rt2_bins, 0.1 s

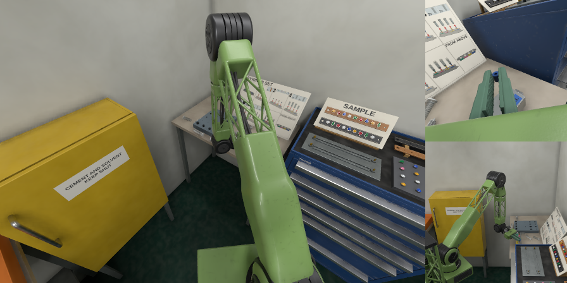R 658 -144 104, 14 -97 -18, -99 -14 0, 10. Base. Head -5 44. Camera 22 187 741, 72 -6 -69, -9 -100 0

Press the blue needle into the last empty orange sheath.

0 128 128 125 128 128 128 255 128 128 128 128 128
